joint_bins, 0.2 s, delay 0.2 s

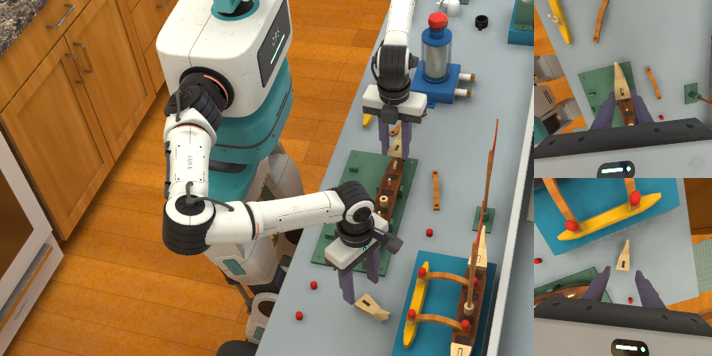R joints 112 72 -125 113 -90 74 -111, 398 -366 59, 0 0 -100, -51 -86 0, 58. L joints 94 12 -97 98 -87 84 -11, 400 -11 98, 0 0 -100, 99 -12 0, 35. Torso joints 364. Base. Camera 661 -1246 1368, -30 62 -72, 95 30 -14

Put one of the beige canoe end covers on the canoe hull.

128 128 128 128 128 128 128 116 125 127 125 126 125 126 130 1 128 128 128 128
